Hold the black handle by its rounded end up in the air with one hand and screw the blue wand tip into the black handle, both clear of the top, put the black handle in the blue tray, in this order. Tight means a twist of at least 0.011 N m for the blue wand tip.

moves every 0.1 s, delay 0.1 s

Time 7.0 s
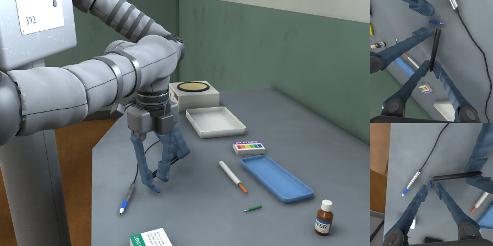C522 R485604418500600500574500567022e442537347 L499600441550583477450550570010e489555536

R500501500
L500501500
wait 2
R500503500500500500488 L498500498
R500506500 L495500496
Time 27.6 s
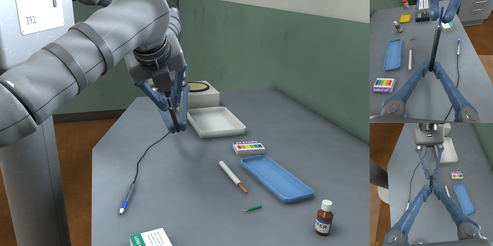C522 R493565435514577563590464524010e426546342 L497587450519560423403522494010e484532583

R500500500489437448500e499486491
R500500500489437448500
R500500500489438449500
R500499500489438449500
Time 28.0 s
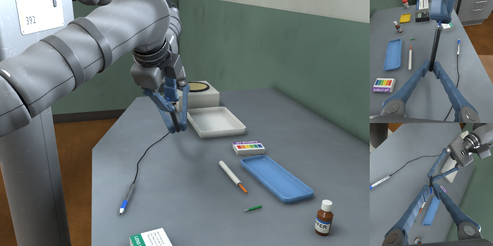C522 R493565434514576563525436573010e426541339 L497587450519560423403522494010e484532583

R500500500489438449500
R500500500489438448500
R500500500489437448500
R500500499489437448500
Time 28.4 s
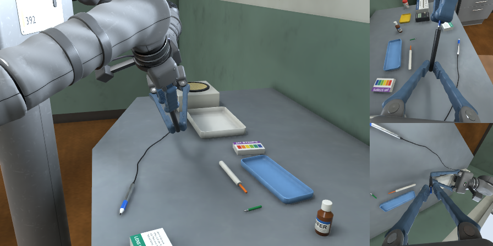C522 R493565435514576563441455567010e426536337 L497587450519560423403522494010e484532583

R500500500489437448500
R500500500489438449500
R500500500489438449500
R500500500489438449500
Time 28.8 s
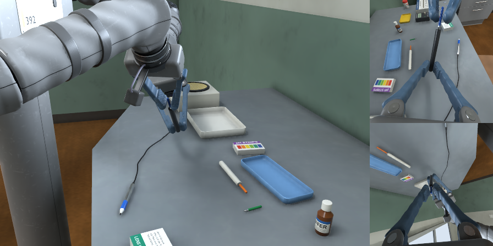C522 R493565435514576563401508512010e426532335 L497587450519560423403522494010e484532583

R500500499489437448500
R500500500489437448500
R500499500488438448500
R500500500489441451490
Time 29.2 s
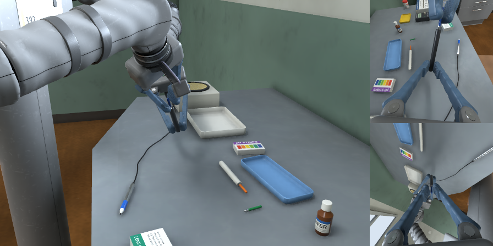C522 R493565434513576563435555448010e427529334 L497587450519560423403522494010e484532583

R500500500492455463500
R500500500495474479500
R500500500501505504500
R500500500505531526500
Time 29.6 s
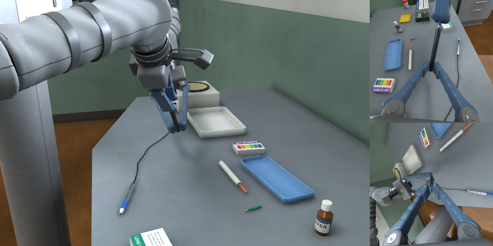C522 R493565434513576563497564423004e427526333 L497587450519560423403522494010e484532583

R500500500509549541500
R500500500510558548500
R500500500511561550500
R500500500511562551500
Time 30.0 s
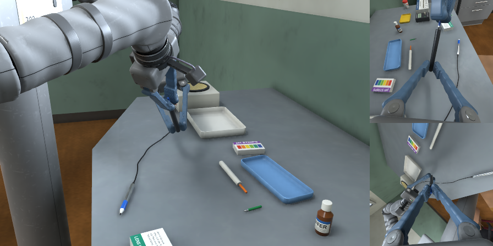C522 R493565435513576563447559439003e427528334 L497587450519560422403522494010e484532583

R500499500512562551500
R500500500512562552500
R500500500512562551500
R500500500511563552500e498515505
